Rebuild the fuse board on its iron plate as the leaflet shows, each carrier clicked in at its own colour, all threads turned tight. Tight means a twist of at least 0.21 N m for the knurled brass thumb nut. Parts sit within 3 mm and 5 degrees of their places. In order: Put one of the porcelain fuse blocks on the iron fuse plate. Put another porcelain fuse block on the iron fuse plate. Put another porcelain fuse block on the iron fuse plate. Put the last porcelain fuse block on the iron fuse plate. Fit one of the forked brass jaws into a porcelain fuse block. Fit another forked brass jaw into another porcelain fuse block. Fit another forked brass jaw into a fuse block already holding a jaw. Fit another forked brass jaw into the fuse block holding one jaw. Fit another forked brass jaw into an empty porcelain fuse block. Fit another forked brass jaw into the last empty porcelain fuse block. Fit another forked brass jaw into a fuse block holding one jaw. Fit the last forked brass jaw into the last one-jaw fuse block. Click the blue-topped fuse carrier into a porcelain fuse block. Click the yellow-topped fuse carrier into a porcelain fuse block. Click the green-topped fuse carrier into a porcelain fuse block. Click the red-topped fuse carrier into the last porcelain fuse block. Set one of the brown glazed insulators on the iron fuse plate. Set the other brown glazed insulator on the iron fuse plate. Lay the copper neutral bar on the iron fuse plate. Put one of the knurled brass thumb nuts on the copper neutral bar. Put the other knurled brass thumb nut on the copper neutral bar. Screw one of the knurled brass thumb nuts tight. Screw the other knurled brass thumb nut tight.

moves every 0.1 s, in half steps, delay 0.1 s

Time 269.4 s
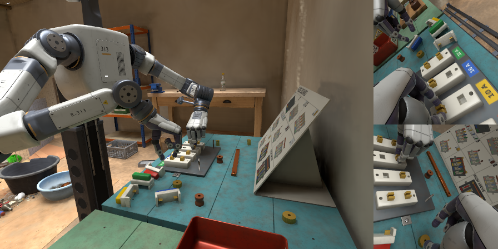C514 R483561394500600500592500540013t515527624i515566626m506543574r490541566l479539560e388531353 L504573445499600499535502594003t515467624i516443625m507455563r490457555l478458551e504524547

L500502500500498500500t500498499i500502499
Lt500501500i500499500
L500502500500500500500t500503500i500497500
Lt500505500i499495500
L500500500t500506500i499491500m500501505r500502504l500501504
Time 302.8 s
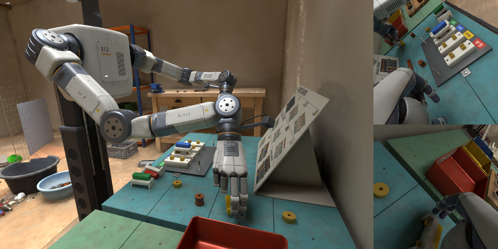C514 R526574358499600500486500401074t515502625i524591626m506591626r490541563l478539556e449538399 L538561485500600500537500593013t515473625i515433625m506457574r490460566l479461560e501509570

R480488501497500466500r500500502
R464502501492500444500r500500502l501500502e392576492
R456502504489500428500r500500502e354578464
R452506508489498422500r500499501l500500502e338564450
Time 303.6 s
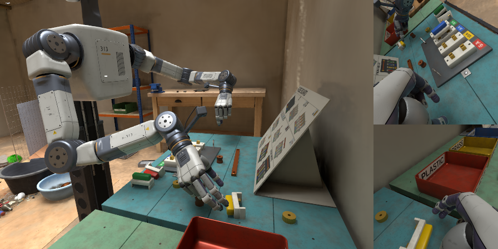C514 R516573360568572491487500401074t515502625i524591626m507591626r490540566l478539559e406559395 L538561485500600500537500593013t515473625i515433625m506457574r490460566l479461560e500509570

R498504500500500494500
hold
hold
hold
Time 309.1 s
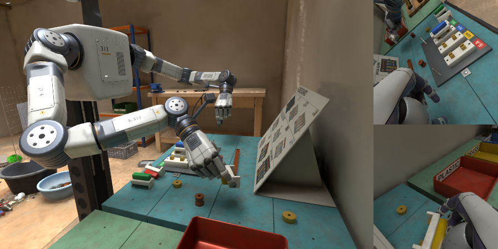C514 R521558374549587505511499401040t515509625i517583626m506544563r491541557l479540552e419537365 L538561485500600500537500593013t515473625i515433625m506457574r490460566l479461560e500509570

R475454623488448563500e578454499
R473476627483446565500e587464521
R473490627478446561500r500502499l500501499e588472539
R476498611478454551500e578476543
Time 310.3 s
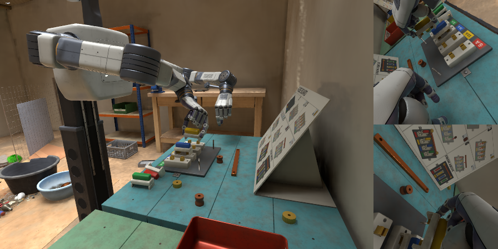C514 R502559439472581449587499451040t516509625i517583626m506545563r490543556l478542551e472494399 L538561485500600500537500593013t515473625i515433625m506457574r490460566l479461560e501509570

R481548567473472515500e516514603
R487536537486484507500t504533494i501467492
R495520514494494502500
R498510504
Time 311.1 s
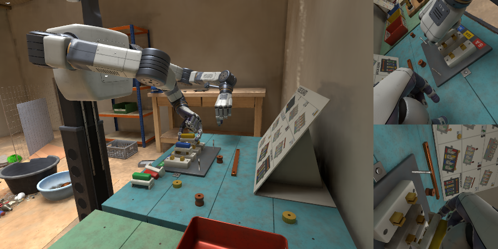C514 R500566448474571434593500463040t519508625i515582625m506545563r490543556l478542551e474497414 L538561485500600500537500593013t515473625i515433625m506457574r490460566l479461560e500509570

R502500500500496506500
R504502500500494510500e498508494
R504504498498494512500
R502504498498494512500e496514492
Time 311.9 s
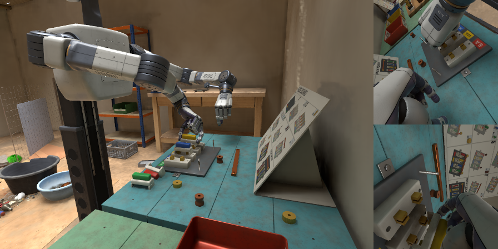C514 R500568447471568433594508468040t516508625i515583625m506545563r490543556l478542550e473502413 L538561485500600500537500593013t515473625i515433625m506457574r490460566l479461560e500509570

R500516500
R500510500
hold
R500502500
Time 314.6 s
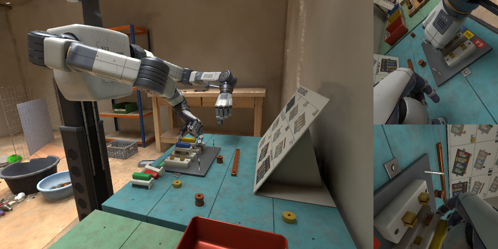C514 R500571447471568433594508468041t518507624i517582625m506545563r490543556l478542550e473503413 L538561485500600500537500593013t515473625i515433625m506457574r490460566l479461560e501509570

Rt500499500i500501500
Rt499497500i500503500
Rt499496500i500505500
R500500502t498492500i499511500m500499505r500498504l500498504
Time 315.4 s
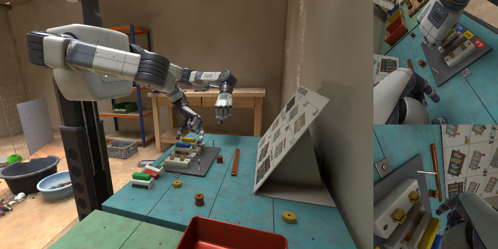C514 R500564447473569433595508470054t515499625i515594626m506542571r490540563l479540556e474497411 L538561485500600500537500593013t515473625i515433625m506457574r490460566l479461560e500509570

R466454451518464495500m500501503r500500502l500500502e486462392
R453476432526450493500r500500502e469458363
R454490438524454495500r500500502l500500502e461464373
R464496457518468499500l500500502e465474413
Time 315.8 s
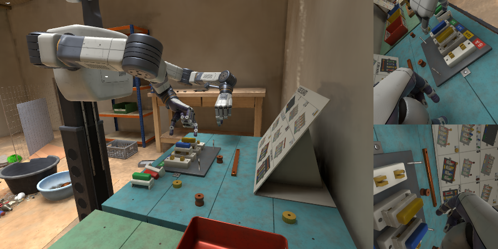C514 R493557435495579439600506500053t515500625i515593626m506543574r490540565l478540558e469488387 L538561485500600500537500593013t515473625i515433625m506457574r490460566l479461560e501509570

R481500481510484502500r500500501
hold
hold
R502500500498500500500
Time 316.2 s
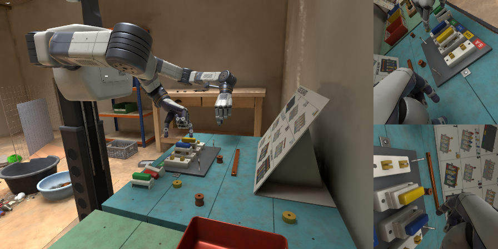C514 R491557433499582443600506507053t515500625i515593626m506543574r490540566l478540559e466487381 L538561485500600500537500593013t515473625i515433625m506457574r490460566l479461560e500509570

hold
Ri500501500m500500501
Rt500497500i502504500m499501512
Rt500493500i505509500m498514535
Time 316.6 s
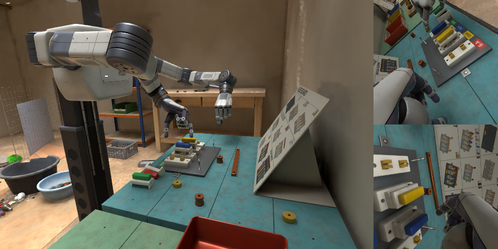C514 R491557433499581442600506507055t515499625i516594626m506543578r490540566l478540559e466487381 L538561485500600500537500593013t515473625i515433625m506457574r490460566l479461560e501509570

Rt500490499i506510499m499537546
Rt500492498i506508498m501557535
Rm502542517
Rm501526502
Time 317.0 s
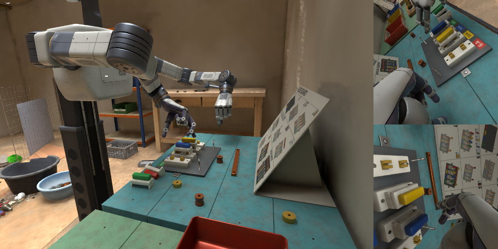C514 R491557433499581442600506507095t515489623i523603625m506595626r490540566l478540559e466487381 L538561485500600500537500593013t515473625i515433625m506457574r490460566l479461560e501509570

Ri501503499m500511499
Rt500499500m500507499
hold
R498500498502498500500t500508502i500497500m500495500
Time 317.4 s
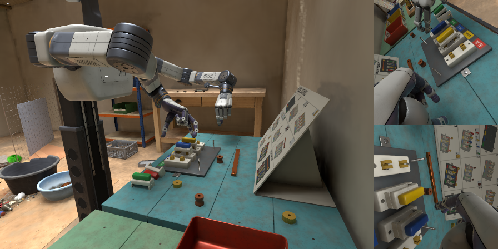C514 R491557433499581442600506507096t515487623i524604625m506606626r490540566l478540559e466487381 L538561485500600500537500593013t515473625i515433625m506457574r490460566l479461560e501509570

R492496490504492500500t500517502i500488501m500488500
R485492477508484500500i500490500m500489500
R468492451518466503500t500511500i500494499m500488500
R453496426528448505500t500509500i500493499m500488500e380452351
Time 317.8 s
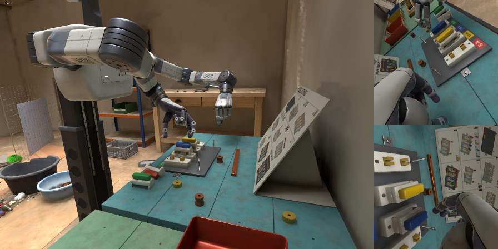C514 R488556429506585448598506520073t515504625i523592626m506593625r490540566l478540559e460483371 L538561486500600500537500593013t515473625i515433625m506457574r490460566l479461560e500509570

R443498414532440509500t500510500i500490500m500488500e331442337
R443498418531440513500t500510500i500490500m500488500
R447498426529444513500t500509500i500489500m500488500e300462392
R462502447522458511500t500509500i500489500m500488500e345480434
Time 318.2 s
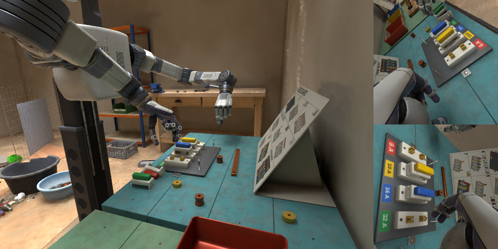C514 R477557413516594471581505559047t515516625i523580626m506577626r490540566l478540559e424473342 L538561485500600500537500593013t515473625i515433625m506457574r490460566l479461560e500508570

R474506461516468509500t500509500i500489500m500495500e399482468
R481510467512472510500t500503500i500494500m500495500
R481510465510474510500t500501499i500498499m500499499
R479510465510476510500t500509498i500495499m500494499r500500499l501500500e470456499
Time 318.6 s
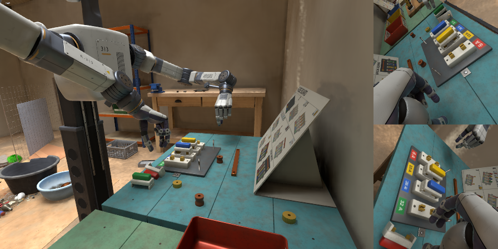C514 R472558406514598484566503575032t515523625i523570626m506569625r490540566l478540559e408467338 L538561485500600500537500593013t515473625i515433625m506457574r490460566l479461560e500509570

R479510465510476510500t500503499i500498499m500499499r500499500e474472501
R483514467508478510500t501510498i500494499m500495499r500500498l501500499e472492495
R485518469506478510500t500497501i500501501m500501501r500500501l500499501e478506495
R485520471506478510500i500502501e482514495
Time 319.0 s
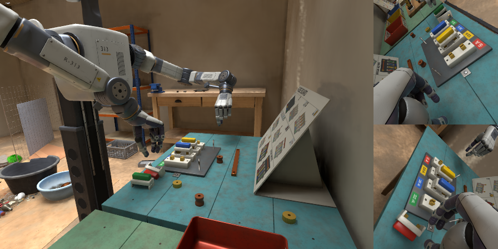C514 R468561399510599492553502585020t516530623i523565625m506566624r490540565l479539559e403465337 L538561485500600500537500593013t515473625i515433625m506457574r490460566l479461560e500509570

R485520473506478510500r500500501
R483520475506478510500t500498500m500501500
R481520475508476510500
R483520473506478510500e478548495
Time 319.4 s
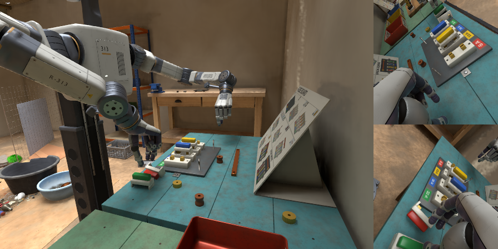C514 R464566393503600499537500593028t515525624i523568626m506568625r490540566l479539560e398472336 L538561485500600500537500593013t515473625i515433625m506457574r490460566l479461560e500509570

R485520475504480508500e484540497
R489512484502488506500
hold
R500500500
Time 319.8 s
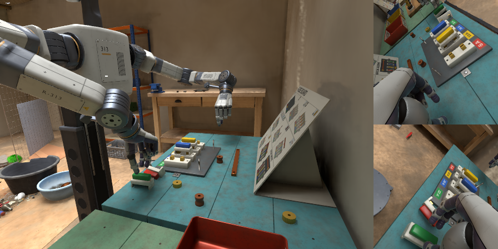C514 R462568391500600500531500595028t515525624i523568626m506568625r490540566l479539560e396477335 L538561485500600500537500593013t515473625i515433625m506457574r490460566l479461560e501509570

hold
hold
R500504500
R500510500
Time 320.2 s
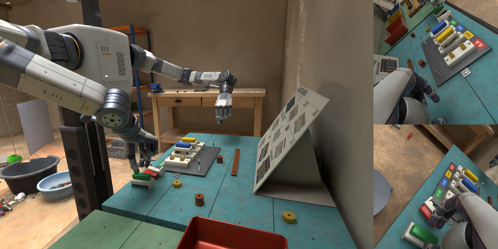C514 R462568391500600500531500595028t515525624i523568626m506568625r490540566l479539560e396477335 L538561485500600500537500593013t515473625i515433625m506457574r490460566l479461560e501509570

R500522502e502520498
R500532502e502532500 Le500500500
R498532500e504530502
R500524500e500518500
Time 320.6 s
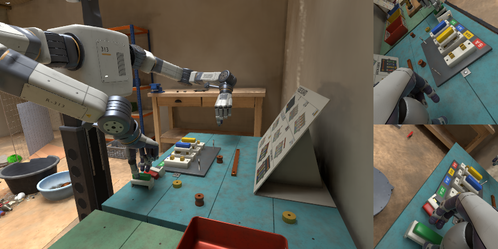C514 R462574391500600500531500595028t515525624i523568626m506568625r490540566l479539560e397481336 L538561485500600500537500593013t515473625i515433625m506457574r490460566l479461560e501509570

R500514500e498514500
hold
R500502500
hold
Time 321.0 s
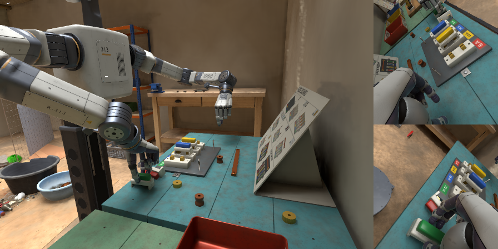C514 R462575391500600500531500595028t515525624i523568626m506568625r490540566l479539560e397483336 L538561485500600500537500593013t515473625i515433625m506457574r490460566l479461560e501509570

hold
R500500500500498500500t500505500i500495500m500495500
hold
Ri500494500m500495500
Rt500504500i500494500
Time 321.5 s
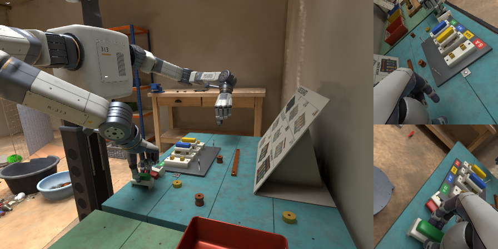C514 R462575391500600500530500595019t515530624i523563626m506564626r490540566l479539560e397483336 L538561485500600500537500593013t515473625i515433625m506457574r490460566l479461560e501509570

Ri500494500m500500499
Rt500504500i500498500m500501500
Rt500504499i500496499m500497499r500500499l500500499
R498498500t501512496i499493497m500493498r500500497l500501498
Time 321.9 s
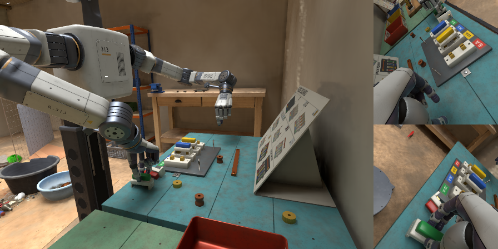C514 R462575391500600500530500595016t515531625i524561626m506563625r490540566l479539560e397483336 L538561485500600500537500593013t515473625i515433625m506457574r490460566l479461560e501509570

R500488500500502500500t502519493i498488495m500490496l501500497
R502472504t502520493r500500497l501501497
R515448513i498488496m499490496r500500497
R527432529500502500500r500500497l501500498
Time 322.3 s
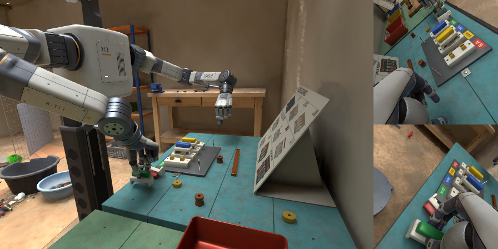C514 R463570392500600500531500595012t515533624i524559625m506561624r490540562l479540556e396482335 L538561485500600500537500593013t515473625i515433625m506457574r490460566l479461560e501509570

R548438550t503520493r500500497l500500498e552472506
R567456569500504500500r500500497l500500498e586470511
R581476583500506500500e613478522
R584492589500506500500m500491497r500501497l500501498e617488529
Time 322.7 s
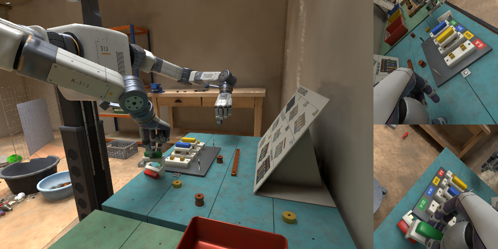C514 R477560407500600500534500594012t515532624i524559626m506560625r491540559l479540554e411476338 L538561485500600500537500593013t515473625i515433625m506457574r490460566l479461560e500508570

R573500579500506500500e607492536
R558502562e583492533
R535508537502504498500m500491496r499501499l500501499
R517512519
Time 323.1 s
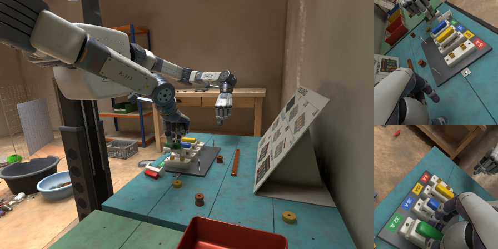C514 R488561418499600500536500593012t515532624i524559626m506560625r490541557l479541552e429475344 L538561485500600500537500593013t515473625i515433625m506457574r490460566l479461560e500508570

R506508508
Rr500502499l500500499
hold
hold
R500504500500506496500
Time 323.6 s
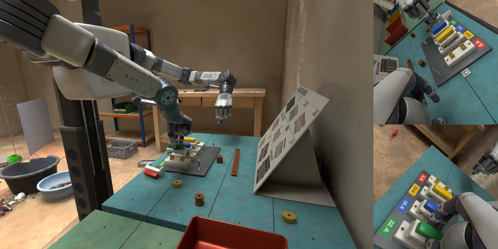C514 R488562419500600501537499593012t515532624i524559625m507560625r490543556l478541551e430476345 L538561485500600500537500593013t515473625i515433625m506457574r490460566l479461560e500508570

R500506500500510492500
R500506502
R500508500
R500514500
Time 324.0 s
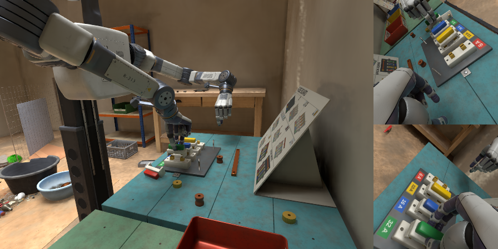C514 R489563419504600500541498591012t515532624i524559625m507560625r490543556l478541551e430475345 L538561485500600500537500593013t515473625i515433625m506457574r490460566l479461560e500508570

R500518500
R500516500t504521493
R498510500
R498504500
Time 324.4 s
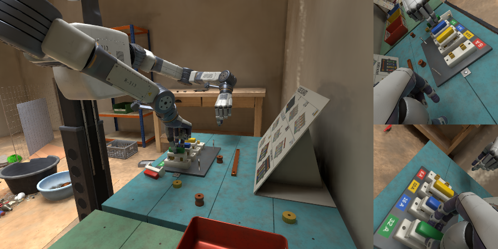C514 R489566419504600500541498591012t516532624i524559626m507560625r490543556l478541551e431477345 L538561485500600500537500593013t515473625i515433625m506457574r490460566l479461560e500508570

hold
hold
R500506500
R500510500
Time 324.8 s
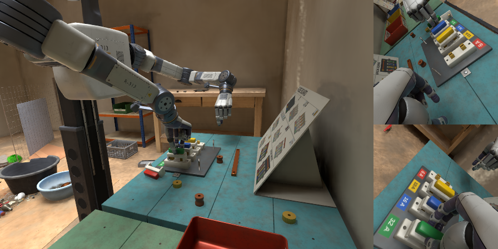C514 R489567419504600500541498591012t516532624i524559626m507560625r490543556l478541551e431477345 L538561485500600500537500593013t515473625i515433625m506457574r490460566l479461560e500508570

R500514498
R500518498
R500522498
R500524498
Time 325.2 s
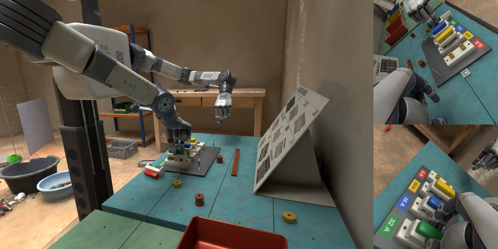C514 R489567419504600501541498591012t516532624i524559625m507559625r490543556l478541551e431478345 L538560485500600500537500593013t515473625i515433625m506457574r490460566l479461560e500508570

R500526498t502520492
hold
R500522498
R500518496e506500504 Le502500500
R500510496
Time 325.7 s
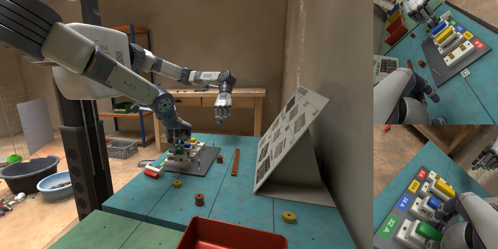C514 R489567420504600501541497591012t515531624i524558625m507559624r490543556l478541551e431478345 L538561485500600500537500593013t515473625i515433625m506457574r490460566l479461560e500508570

R500502496
R500498496
R500494498
hold
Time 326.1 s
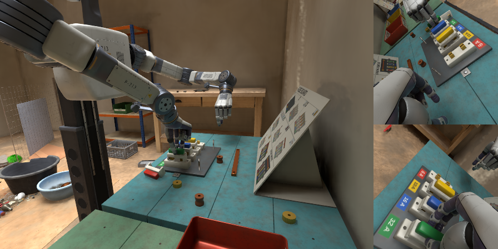C514 R489567419503600500541498591012t515532624i524559626m507560625r490543556l478541551e431477345 L538561485500600500537500593013t515473625i515433625m506457574r490460566l479461560e501508570

R500492500
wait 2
R500494500t501515496i498491497m499493497
Rt500505499i499497499m500497499
Rt500499500i500501500m500501500
Rt500497500i500503500m500503500
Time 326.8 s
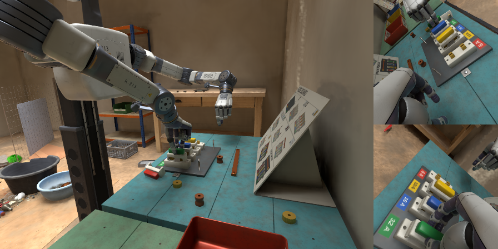C514 R489566419504600500541498591015t515531624i524560626m507561626r490543556l478541551e431477345 L538561485500600500537500593013t515473625i515433625m506457574r490460566l479461560e501508570

Rt500495500i500505500m500505500
R498498500t500483500i500518500m500517500r500498504l500499504
R498488500t500474500i500528500m500527500r500499503l500499503
R498476498t500476500i499526499m500526499r500498507l501498506
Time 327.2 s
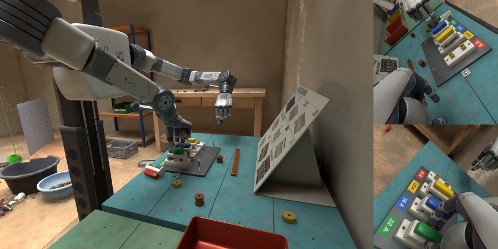C514 R488565419504600500541498591038t515520624i524572626m507573626r490542558l478541553e430476345 L538561485500600500537500593013t515473625i515433625m506457574r490460566l479461560e501508570

R496464496502508504500r500500504l501500503
R492462492504518510500m499506500r500500504l500500503
R483472485511536518500r500500502l500500502
R475488473517556525500r500500502e443512476
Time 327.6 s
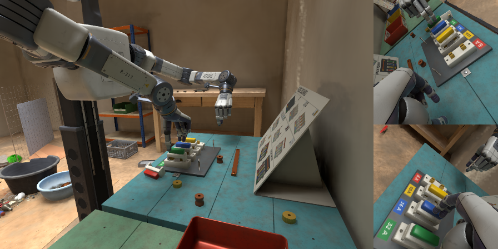C514 R487558417498600504553498585078t515500624i523593625m506594625r490541564l478540558e426472343 L538561485500600500537500593013t515473625i515433625m506457574r490460566l479461560e501508570

R467500465525570531500e423526469
R460502462533578531500r500499501l501500501e405532468
R458502460537580525500r500499501e393532472
R456504462539580520500r500499501
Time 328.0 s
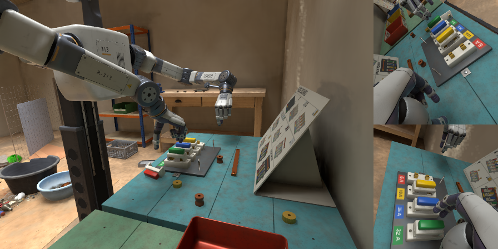C514 R480558412486596526585498553078t515500624i523593625m506593626r490541565l479539559e407478337 L538560485500600500537500593013t515473625i515433625m506457574r490460566l479461560e501508570

R456506462541578514500
R459508466540574508500
R465512473534558505500
R475516483524540501500
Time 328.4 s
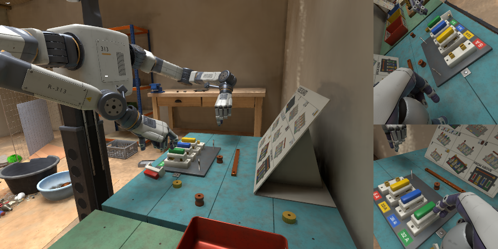C514 R472558405500583556600499501078t515500624i523593625m506593626r490540566l479539559e384485336 L538561485500600500537500593013t515473625i515433625m506457574r490460566l479461560e501508570

R486516489516528499500
R488518490514524497500
R486516489512524498500
R484518489512524498500
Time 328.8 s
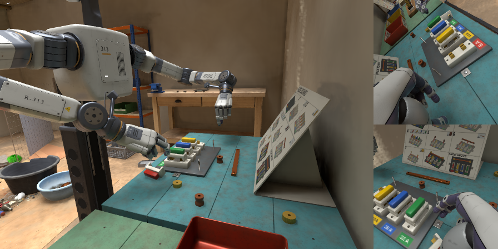C514 R469562403513576564598499481078t515500624i523593625m506593626r490540566l479539559e375490338 L538561485500600500537500593013t515473625i515433625m506457574r490460566l479461560e501508570

R484516489514524497500
R486520491514524497500
R488520490512522496500
R488522492510520496500
